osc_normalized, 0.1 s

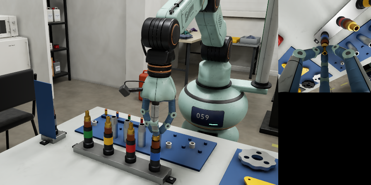R 616 -63 144, 0 0 -100, -99 -15 0, 7, tips 0 -12 146, 11 5 147, -9 5 147. Base. Camera 1252 136 469, -88 -35 -32, -37 93 2

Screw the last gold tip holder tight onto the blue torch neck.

[0.000, 0.000, 0.000, 0.003, -0.001, 0.313, 0.81, 0.000, -0.016, -0.002, 0.013, 0.010, -0.001, -0.011, 0.008, -0.001, 0.000, 0.000, 0.000]
